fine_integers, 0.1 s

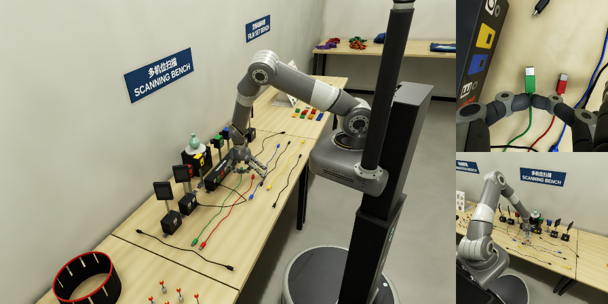R 568 89 43, 5 -9 -99, -83 -56 1, 0, tips 0 -15 158, 30 118 163, 0 8 160, -30 114 165. Base. Camera -272 1027 956, 60 -60 -52, -74 -67 -8
56758,8862,4255,27241,-14366,1389,0,0,-1466,15765,3034,11837,16261,0,774,16019,-3034,11396,16539,0,0,0

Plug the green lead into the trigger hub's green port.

56658,9297,4804,28905,-10999,1545,0,0,-1198,15637,3034,11856,16258,0,346,15755,-3034,11525,16450,5,0,-1
